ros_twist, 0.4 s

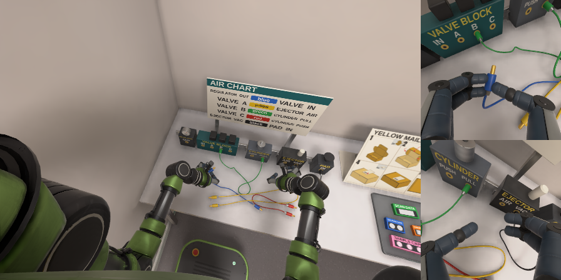R 536 -218 114, 71 0 -71, 40 -83 40, 40, tips 0 -29 129, 12 28 130, -12 28 131. L 472 105 83, 62 -18 -76, -46 -87 -16, 5, tips 0 9 126, 12 -13 132, -12 -13 130. Base. Camera 100 16 964, 52 13 -84, 24 -97 0

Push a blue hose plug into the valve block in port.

right_twist: {linear: {x: 0.000, y: 0.000, z: 0.000}, angular: {x: 0.00, y: 0.00, z: 0.00}}
right_gripper: {position: 0.040}
right_thumb: {thumb_x: 0.000, thumb_y: 0.000, thumb_z: 0.000}
right_index: {index_x: 0.000, index_y: 0.000, index_z: 0.000}
right_middle: {middle_x: 0.000, middle_y: 0.000, middle_z: 0.000}
left_twist: {linear: {x: 0.139, y: 0.128, z: -0.040}, angular: {x: -0.30, y: 0.07, z: 0.88}}
left_gripper: {position: 0.000}
left_thumb: {thumb_x: 0.000, thumb_y: 0.003, thumb_z: 0.003}
left_index: {index_x: 0.000, index_y: -0.002, index_z: 0.001}
left_middle: {middle_x: 0.000, middle_y: 0.000, middle_z: 0.000}
cmd_vel: {linear: {x: 0.000, y: 0.000}, angular: {z: 0.000}}
